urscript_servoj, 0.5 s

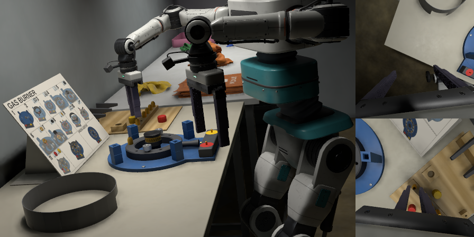R joints 98 59 -109 95 -86 78 24, 477 -346 69, 0 1 -100, 18 -98 -1, 30. L joints 113 69 -107 96 -81 94 -151, 449 410 177, 0 0 -100, 5 -100 0, 128. Torso joints 344. Base. Camera 867 1586 587, -26 -92 -28, -94 31 -14
servoj([1.7179, 1.0369, -1.8993, 1.6572, -1.5058, 1.3588, 0.4222]) # right
rq_move(195) # right
servoj([1.9694, 1.2034, -1.8645, 1.6723, -1.4205, 1.6343, -2.6352]) # left
rq_move(0) # left
set_torso([0.344])
set_base([0.000, 0.000, 0.0000])

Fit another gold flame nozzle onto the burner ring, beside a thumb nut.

servoj([1.6809, 1.0261, -1.9105, 1.6582, -1.5404, 1.3152, 0.4414]) # right
set_base([0.000, 0.000, -0.0002])
